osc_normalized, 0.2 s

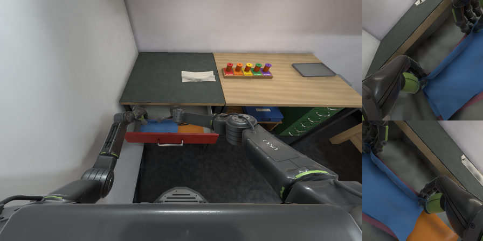R 591 49 731, 9 2 -100, 97 22 9, 0, tips 15 43 122, 21 57 125, 4 56 125, -13 52 122, -28 54 109. L 592 240 731, 15 -4 -99, -95 27 -16, 0, tips 16 -42 122, 20 -57 124, 4 -56 125, -12 -53 122, -27 -55 109. Base. Head 0 54. Camera 97 1 1414, 58 0 -81, 0 -100 0

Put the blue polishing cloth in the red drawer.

[0.024, -0.003, -0.021, -0.003, -0.004, 0.000, 1.00, 0.000, 0.000, 0.000, 0.000, 0.000, 0.000, 0.000, 0.000, 0.000, 0.000, 0.000, 0.000, 0.000, 0.000, 0.000, 0.023, 0.001, -0.032, 0.000, 0.000, 0.000, 1.00, 0.000, 0.000, 0.000, 0.000, 0.000, 0.000, 0.000, 0.000, 0.000, 0.000, 0.000, 0.000, 0.000, 0.000, 0.000, 0.000, 0.000, 0.000, 0.000, 0.000]
